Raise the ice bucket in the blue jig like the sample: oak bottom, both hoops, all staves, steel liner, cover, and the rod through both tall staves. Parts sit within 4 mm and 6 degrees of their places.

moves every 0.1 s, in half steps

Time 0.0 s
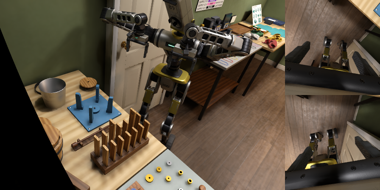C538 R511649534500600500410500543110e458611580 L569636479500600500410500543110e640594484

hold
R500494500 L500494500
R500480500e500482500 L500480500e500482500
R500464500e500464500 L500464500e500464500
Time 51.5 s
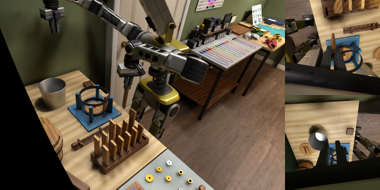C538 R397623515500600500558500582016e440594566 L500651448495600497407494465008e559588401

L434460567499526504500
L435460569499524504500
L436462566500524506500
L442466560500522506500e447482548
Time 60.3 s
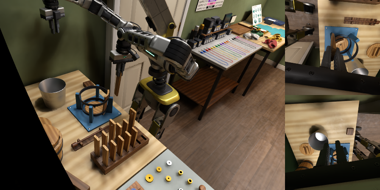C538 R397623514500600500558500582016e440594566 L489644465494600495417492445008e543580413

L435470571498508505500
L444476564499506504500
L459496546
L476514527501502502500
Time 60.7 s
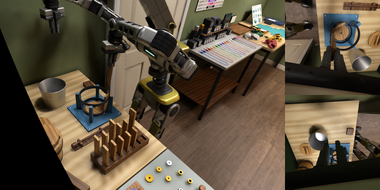C538 R397623515500600500558500582016e440594566 L478641476492599494415490448008e531579425

L489514510
hold
L500500500
L500500500
L500504500
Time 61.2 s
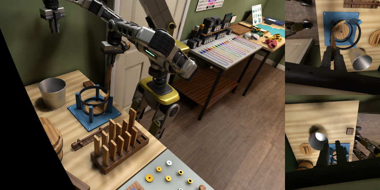C538 R397623514500600500558500582016e440594566 L477642477491599495415490448008e529579426

L497522499
L497542497e492508501
L497556497
L495562498
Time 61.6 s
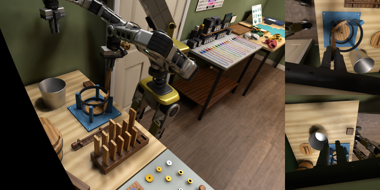C538 R397623514500600500558500582016e440594566 L476650477491599495415490448008e528581426

L495570498
L494574496
L494574496
L495570498
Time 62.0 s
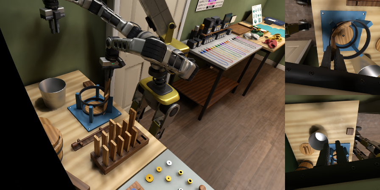C538 R397623514500600500558500582016e440594566 L475666476491599495415490448008e523588426

L495560498
L497550497
L497544499
L497540499
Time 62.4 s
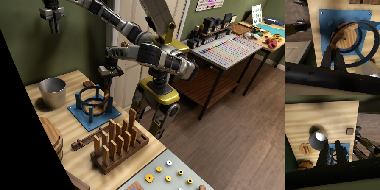C538 R397623514500600500558500582016e440594566 L474676476491599495415490448008e519593426

L497530499
L499522498e494502508
L500512500e496498508
Le498500505
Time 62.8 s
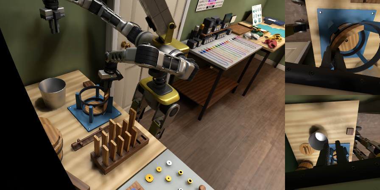C538 R397623514500600500558500582016e440594566 L474683475491599495415490448008e518595427

hold
hold
L500500500500500500513
hold
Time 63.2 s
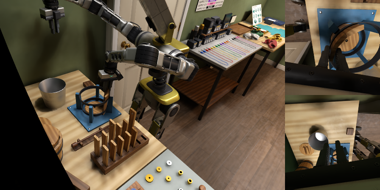C538 R397623514500600500558500582016e440594566 L474683475491599495415490448021e517595427

hold
hold
L500496500
L503476501
L506452500500500500503
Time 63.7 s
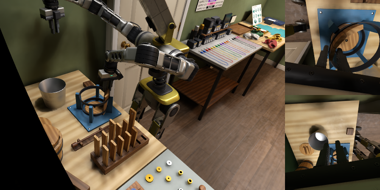C538 R397623514500600500558500582016e440594566 L474681476491599495415490448021e518594427

L511442488500498500500
L515446470
L524464439501494497500
L532486415502492495500
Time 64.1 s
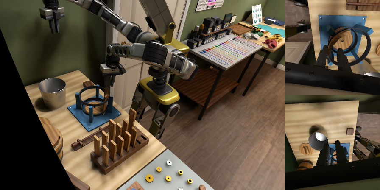C538 R397623515500600500558500582016e440594566 L478670469491599495416490446024e526589420

L539496404502490495500
L539498404502490495500
L539496404501490496500e574504443
L539496404501490496500e576504451
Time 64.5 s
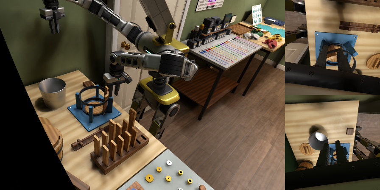C538 R397623514500600500558500582016e440594566 L486669448495600496420494440024e542590407

L539496404502490495500e577510454
L537496405502492495500e577516459
L537496405503492497500e576520463
L537496405501490497500e573518471
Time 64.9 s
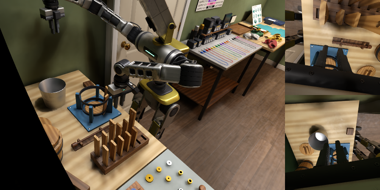C538 R397623514500600500558500582016e440595566 L494668430498600498424497436024e559593398

L538498413501490496500
L535504431501492496500
L531514466501496497500
L527520497
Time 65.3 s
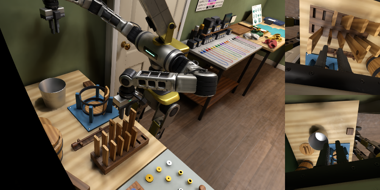C538 R397623514500600500558500582016e440594566 L503669414500600500428500431024e571597394

L518516509
hold
hold
hold
hold
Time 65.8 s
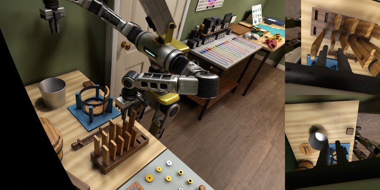C538 R397623514500600500558500582016e440594566 L505671415500600500428500431024e572598394

L498524501
L500548500
L500556500
L500546500
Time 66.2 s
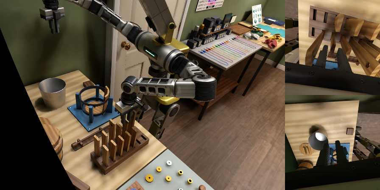C538 R397623514500600500558500582016e440594566 L505679415500600500428500431024e570601393

L500526500
L500510500
hold
L500500500
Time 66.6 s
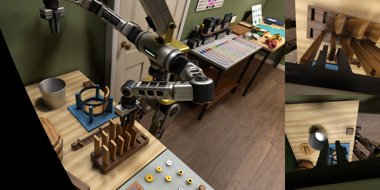C538 R397623514500600500558500582016e440594566 L505683415500600500428500431024e569603392

L500498500500500500475
hold
L500500500
hold
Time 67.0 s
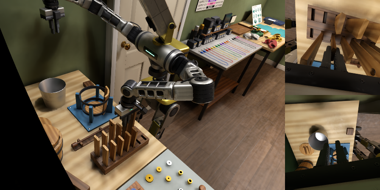C538 R397623514500600500558500582016e440594566 L505683415500600500428500431008e569603392

L500496500
L500474500
L500450500
L498436501
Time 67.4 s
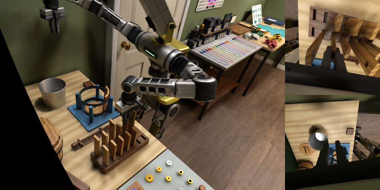C538 R397623514500600500558500582016e440594566 L505676415500600500428500431008e571601393

L497432503
L487426513
L477420525
L469418540500498500500
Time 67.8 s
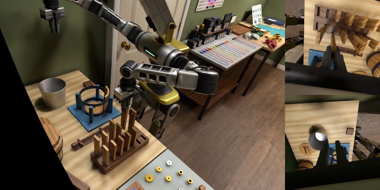C538 R397623514500600500558500582016e440594566 L502659419500600500428500431008e570595395

L464420550e462452530
L463430564498496501500
L460442575497494503500
L457458584497492503500
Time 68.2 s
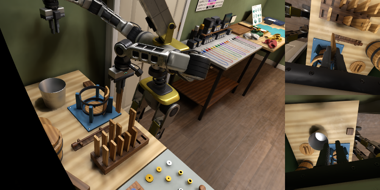C538 R397623514500600500558500582016e440594566 L493645433499600498431498428008e560585402

L457472591499492503500
L458482595497492503500e437464556
L459488596498490505500e439466561
L460492598498488505500e438472566
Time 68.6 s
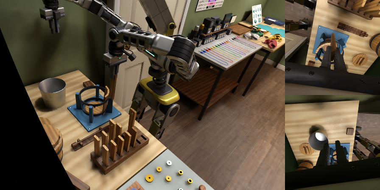C538 R397622515500600500558500582016e440594566 L484641453497600495436495423008e546578414

L461492596497490503500e439478569
L461492596497490503500e441482575
L461492596497490503500e446488578
L463492591497490503500e452492576
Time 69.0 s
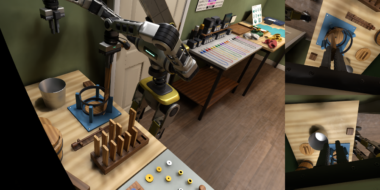C538 R397623514500600500558500582016e440594566 L475640474496600492442491419008e533574430

L468496579497492503500e460496569
L476510555e472502548
L486522532501498502500
L494518513501498502500
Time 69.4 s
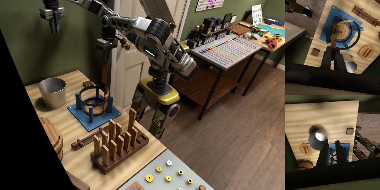C538 R397623515500600500558500582016e440594566 L470642484495599491446490417008e526574441

hold
hold
hold
L499522498
L499544496
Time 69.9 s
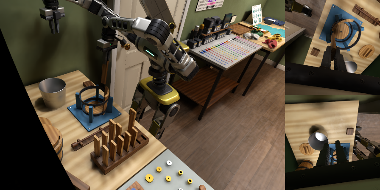C538 R397623515500600500558500582016e440594566 L470644484494599491446489417008e525575441

L498558494
L498564494
L498570494
L496574495
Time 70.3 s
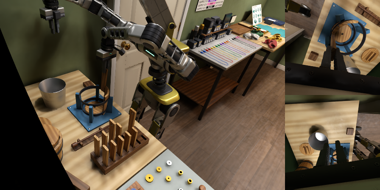C538 R397623514500600500558500582016e440594566 L470658483494599491446489417008e521580440

L496574493
L496570495
L499560496
L499552496e486516509
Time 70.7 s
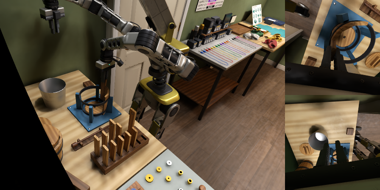C538 R397623514500600500558500582016e440594566 L469671482494599491445489417008e516586440

L497544497
L497538499
L499530498
L499522498
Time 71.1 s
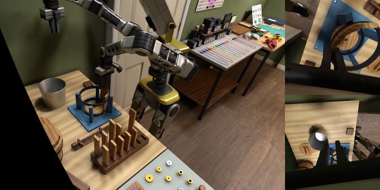C538 R397623514500600500558500582016e440594566 L468681481494599491446489417008e514589441

L500512500
L500504500
hold
hold
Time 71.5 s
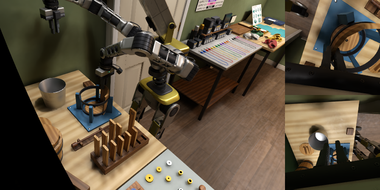C538 R397623514500600500558500582016e440594566 L468683481494599491446489417008e513590442

L500500500500498500513
hold
L500500500500500500500
hold
L500486500
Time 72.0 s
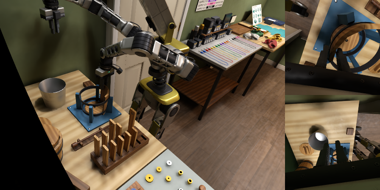C538 R397623514500600500558500582016e440594566 L468683481494599491446489417021e513590442

L503462503
L506438498500500500503
L509424490
L521432468502504499500
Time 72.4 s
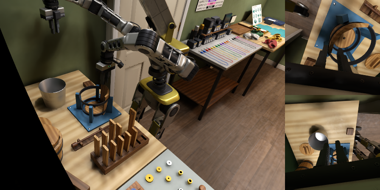C538 R397623515500600500558500582016e440594566 L470671481494599491446489416024e518584439

L536454437502506499500
L547474416503506497500
L553486408503508497500
L554492405503508497500e573494424
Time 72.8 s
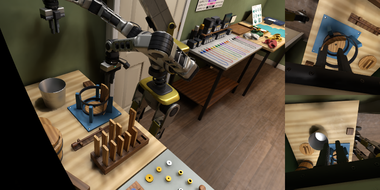C538 R397623514500600500558500582016e440594566 L479664465494600494442492419024e531580424

L554492405501508497500
L555492407501508496500
L555494407502508495500
L552492406503508497500
